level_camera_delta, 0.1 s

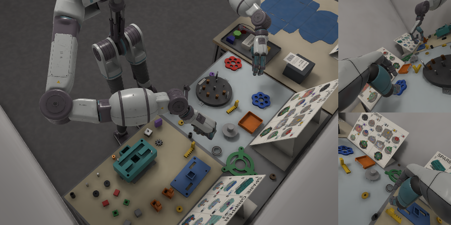R 189 1284 751, 8 99 7, 90 -4 -44, 12, tips 21 35 153, 23 81 155, 9 54 93. L 471 1280 1120, -1 88 -48, 1 48 88, 30, tips 21 -33 153, 30 -83 155, 6 -83 155. Base. Camera 2249, 2 83 56, 100 -3 0

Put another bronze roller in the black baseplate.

R476499447501516499500t500500500i500499500m500500499 L500500500500500500501t500501500i500500500m500500500 B500500500
